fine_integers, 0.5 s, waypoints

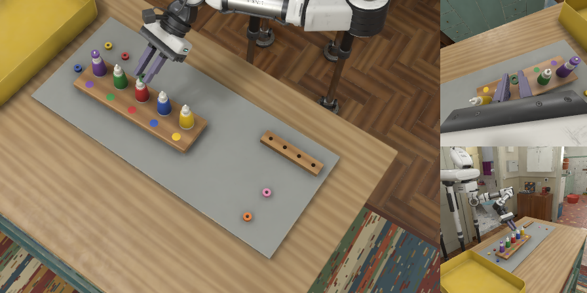R 734 -321 151, 67 -39 -63, -50 -86 0, 19. Camera 1439 16 1319, -44 -10 -90, -24 97 1
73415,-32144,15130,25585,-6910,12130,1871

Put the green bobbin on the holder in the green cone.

67079,-37076,16505,24963,-7976,11846,0
